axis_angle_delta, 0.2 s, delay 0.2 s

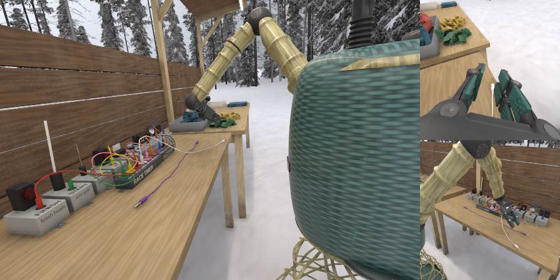R 562 -597 164, -26 -80 -54, -83 47 -30, 31. Base. Camera 251 591 368, 28 -92 -26, -96 -26 -9

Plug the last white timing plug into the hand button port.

position: -1.8 -5.4 -5.8; rotation: 0.06 0.93 0.35 16.8
base: 0.0 0.0 0.0
